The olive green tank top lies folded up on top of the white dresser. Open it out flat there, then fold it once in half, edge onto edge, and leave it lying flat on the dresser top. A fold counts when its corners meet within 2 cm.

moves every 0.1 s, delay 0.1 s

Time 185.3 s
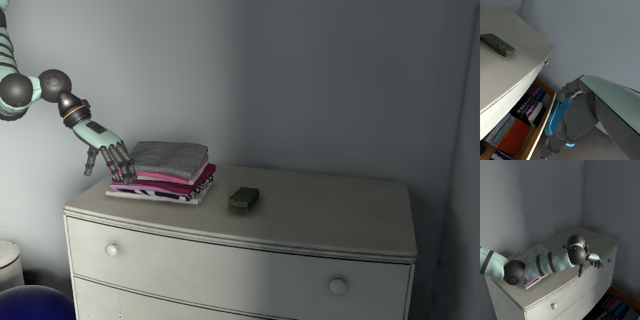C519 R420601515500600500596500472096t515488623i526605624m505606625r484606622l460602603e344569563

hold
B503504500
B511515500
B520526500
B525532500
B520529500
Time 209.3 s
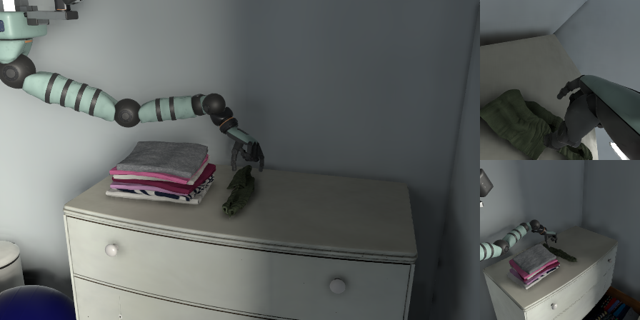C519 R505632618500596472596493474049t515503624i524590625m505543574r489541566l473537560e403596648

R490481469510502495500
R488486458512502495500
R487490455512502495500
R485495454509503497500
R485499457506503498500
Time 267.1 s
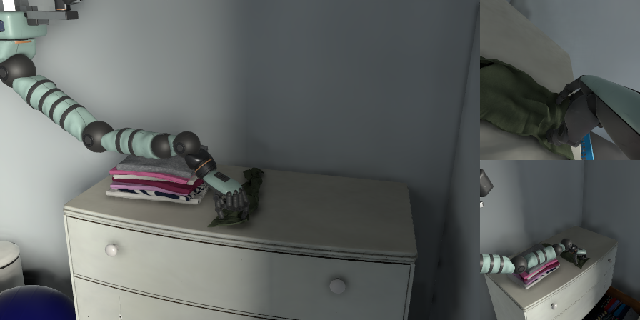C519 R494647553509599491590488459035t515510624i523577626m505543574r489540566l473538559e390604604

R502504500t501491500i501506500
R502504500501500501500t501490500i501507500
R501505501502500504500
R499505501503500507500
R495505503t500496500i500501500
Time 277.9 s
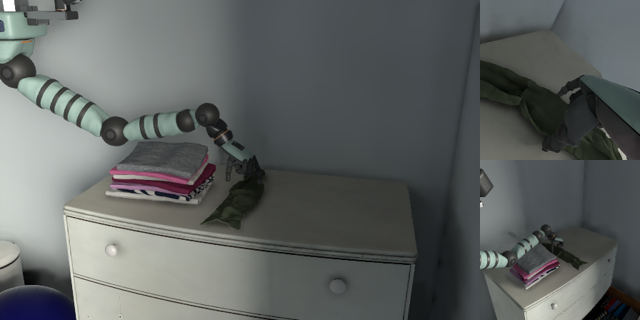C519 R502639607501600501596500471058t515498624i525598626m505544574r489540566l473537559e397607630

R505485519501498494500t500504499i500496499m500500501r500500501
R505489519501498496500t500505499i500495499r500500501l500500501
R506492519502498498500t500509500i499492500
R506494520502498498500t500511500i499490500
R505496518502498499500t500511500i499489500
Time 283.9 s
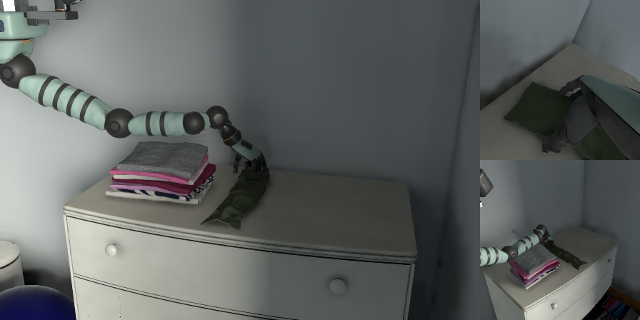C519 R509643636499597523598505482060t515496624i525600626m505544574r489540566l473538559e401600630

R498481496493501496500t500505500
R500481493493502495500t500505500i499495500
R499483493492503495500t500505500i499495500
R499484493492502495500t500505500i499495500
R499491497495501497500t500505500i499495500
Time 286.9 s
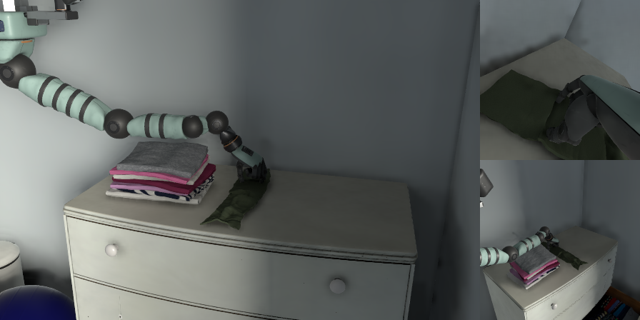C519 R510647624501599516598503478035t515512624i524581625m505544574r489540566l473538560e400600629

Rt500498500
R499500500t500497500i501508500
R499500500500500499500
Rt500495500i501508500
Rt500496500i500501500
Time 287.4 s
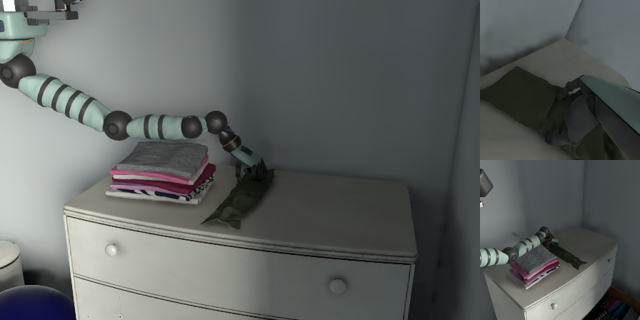C519 R509647624501599515598502478045t515507624i524591625m505544574r489540566l473538560e399602629

Rt500494500i500503500
Ri500501500
Rt500493500i500504500
Rt500497500i500501500
R499500500500500499500t500495500i500504500
Rt500495500i500504500
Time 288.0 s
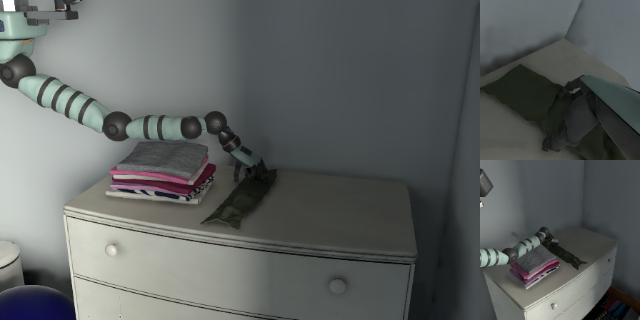C519 R509647624502599515598502478057t515497625i525596626m505544574r489540566l473538560e399602629

Rt500496500
R501497500
R500487500
R500477499t500501500i500498500
R498478489t500504500i499495500
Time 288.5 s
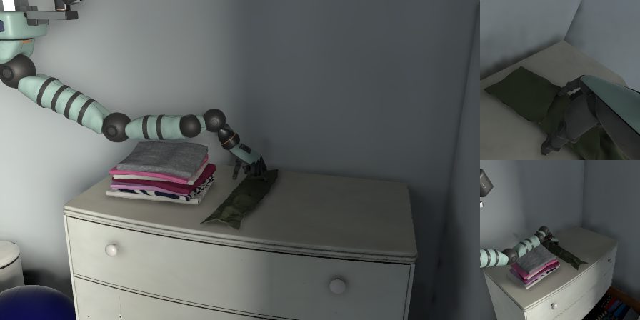C519 R508644624503599515598501478064t515493624i525600626m505544574r489540566l473538560e399603629

R495486479t500507500i499492500
R493494474498501501500t500510500i499490500
R494497474497503501500t500510500i499490500
R494500475496503500500t500510500i499489500
R493502472496504500500t500509500i499495500
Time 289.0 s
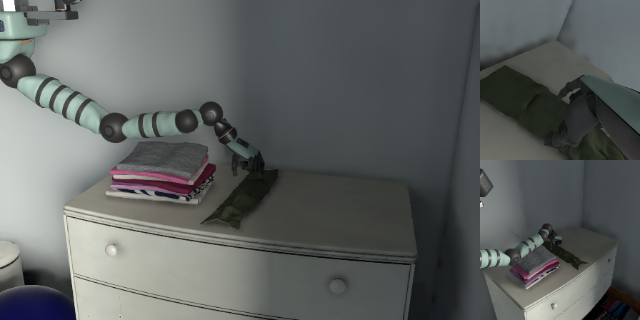C519 R506638612502599512597501475045t515505625i524586626m505544574r489540566l473538560e398602624

R493501472496504500500t500503500i500496500
R494500473496503500500t500502500
R493501474496504501500t500501500
R493502473495504501500
R494502474495503500500t500499500i500498500
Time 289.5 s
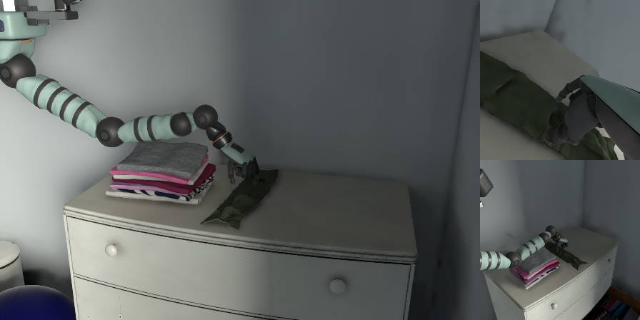C519 R502639597502600505595499469036t515511625i524581626m505544574r489540566l473538560e396605621

R494503476496503500500t500504499i499493499m500500498r500500499l500500499
R496508483497503500500t500501500i500501500m500500499r500499500l500499500
R498514491i500502500m500500501r500499500l500500501
R499518497t500499500m500500501r500500501l500500501
R500518499t500499500i500502500
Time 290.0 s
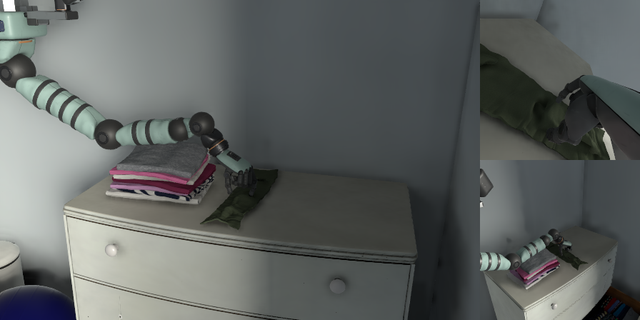C519 R500644587502600499594498465034t515512625i523580626m505544574r489539566l473537560e394607620

R500512501t500497500i500503500r500501500
Rt500499500i500502500
Rt500495500i500504500
Rt500497500i500501500
R499501500t500493500i500504500
Rt500495500i500501500
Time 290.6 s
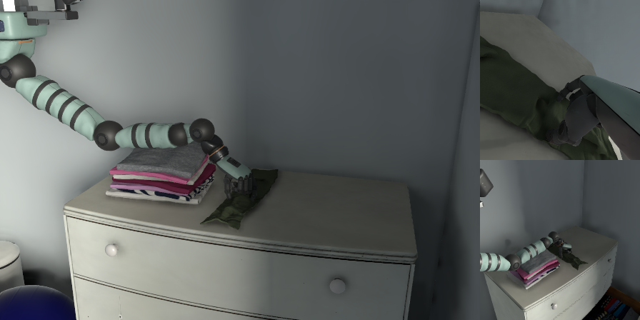C519 R500647587502600499594497465039t515510624i524584626m505544574r489540566l473537560e394608620

R499501500500500501500t500492499i500504500
Rt501489499i501506500
Ri501506500
Rt500492500i500505500
hold
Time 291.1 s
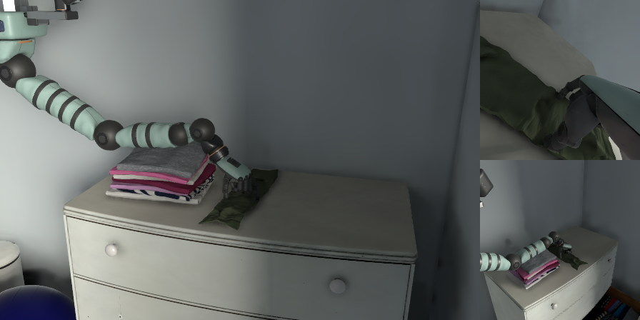C519 R499647587501600499594498465050t515501624i524589626m505544574r489540566l473537560e394607620

Rt500496500i501504500
Ri501505500
hold
Rt500501500i500501500
R500498500t500509502i500492501m500500499r500500499l500500499
R500488500t500515502i499486501m500500497r500500497l500500497
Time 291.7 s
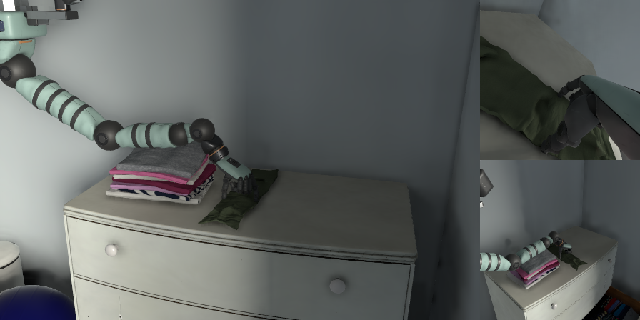C519 R499647587501600499594498465059t515495624i525595626m505544574r489540566l473537560e394607620

R499477499t500516501i499484500
R497478492t500511501m500500497r500500497l500500497
R495486484t500510499i499491499m500500497r500500497l500500498
R493493479500501500500t499492499i500502500m500500503r500500503l500500503
R493496478499501500500t500494499i500501500
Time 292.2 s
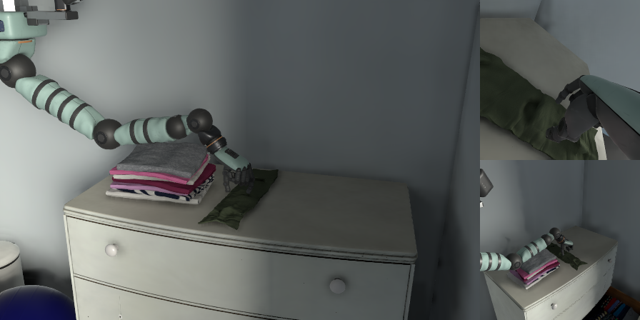C519 R498639583502600499593498464031t515514626i523576626m505544570r489540562l473537556e394606618

R492500477499501500500t500497499i500499500l500500503
R492501477499502500500t500506499r500500501
R492501477t500509499
R492501478499501500500t500504500i500495499
R492501477499502500500t500508499i499490498m500500497r500500498l500500498
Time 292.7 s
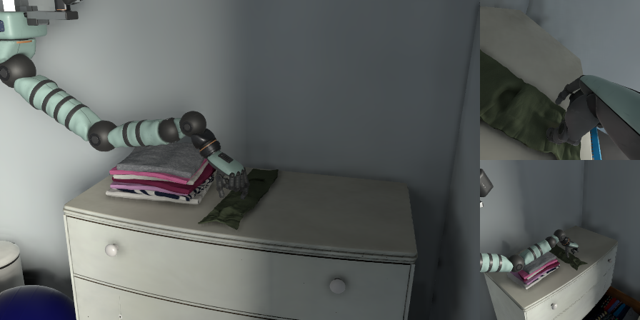C519 R493639570501600497593498462031t515514624i523576626m505544574r489540566l473537560e392606611

R493503480t500501500i500501500m500500501r500499500l500501500
R495508485499501499500t500502500m500500501r500500501l500500501
R497514491l500500501
R498519497
R500519498
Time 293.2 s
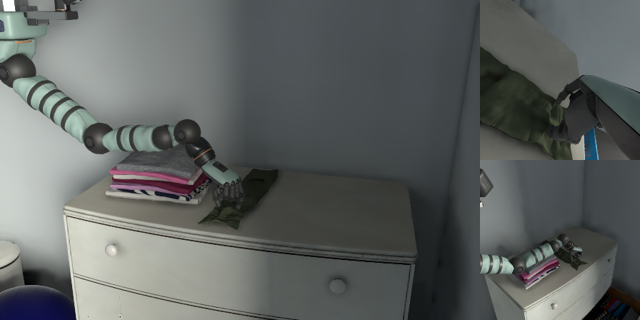C519 R490643562502600496592496460027t515517624i523575626m505544574r489540566l473538560e390606607

R500513500
hold
hold
hold
R499502500500500501500t500497500i500502500
R499503500t500498500i500501500
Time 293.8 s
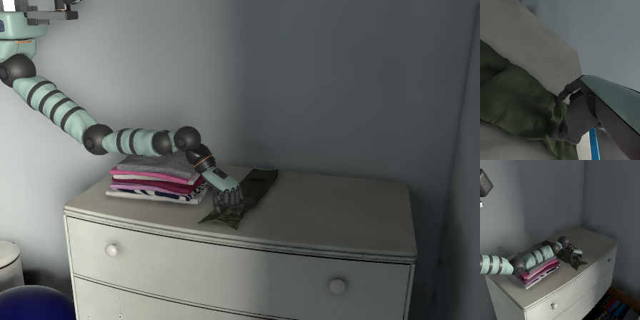C519 R490647562502600496592497460027t515518624i523576626m505544574r489540566l473538560e389607607

Rt500493500i500505500
Rt500496501i500502500
Rt500492501i501506500
Rt500495501i500503500
Rt500491500i501507500
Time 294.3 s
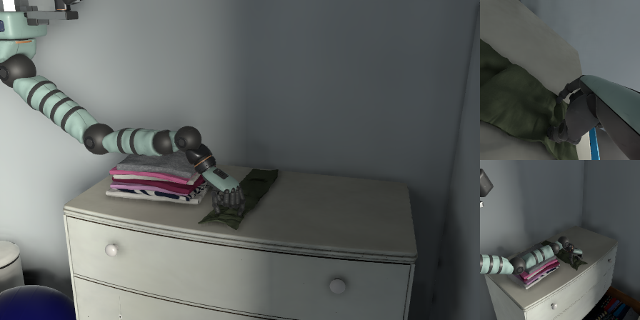C519 R490647562501600496592497460033t515514625i524580626m505544574r489540566l473538560e389607607

Rt500493500i500502500
Rt500490499i500503500
Rt500491499
Rt500489499i500504500
Rt501488499i501506500
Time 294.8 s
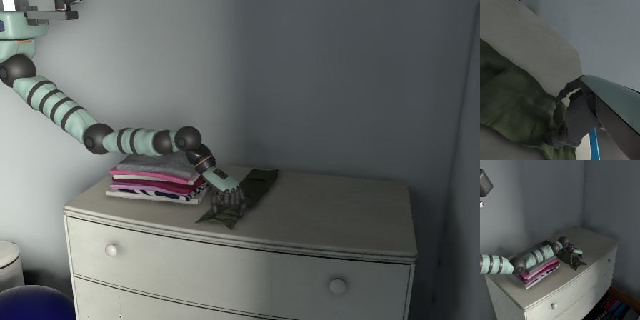C519 R490647562501600496592497460044t515505624i524585626m505544574r489540566l473538560e389607607

R499502501501500500500
hold
R500502500500500500500t500498500
Rt500500501
Rt500502501
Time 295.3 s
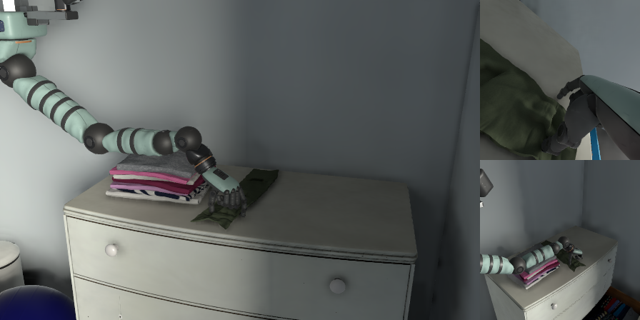C519 R490648562501600497592498460057t515495623i524590626m505544574r489540566l473538560e390606607

R499500500t500503501
R499490500t500504500
R499477501t500502500i500499500
R501470504500500498500t500505500i500498500
R502470510501499496500t500506500i500496500
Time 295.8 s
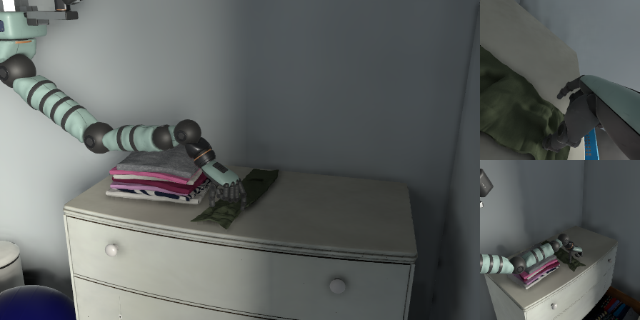C519 R490641562501600497592497460053t515499624i524590626m505544574r489540566l473538560e390606607

R502474517501499496500i500495500
R504476522500499497500t500506500i500495500
R507478529499498497500t500505500i500495500
R507481529499498497500t500505500i500495500
R504490519t500504500
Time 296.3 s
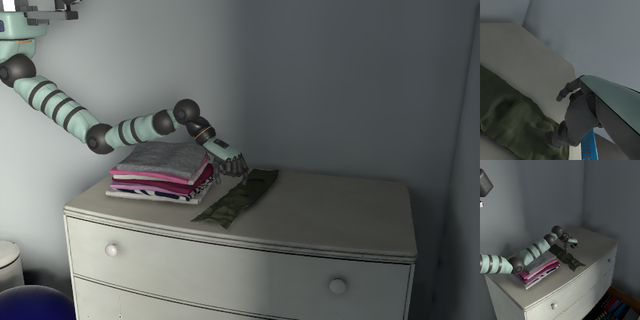C519 R493627574508600496592491463041t515508624i524583626m505544574r489540566l473538560e390608611

Rt500504500
Ri500499500
R500500500t500499500i500498500
Rt500504500i500494499m500500499r500500499l500500499
R501501503t499500500i500499500m500499500l500500499
R506505515501499501500t500504500i500497500m500499500l500500501
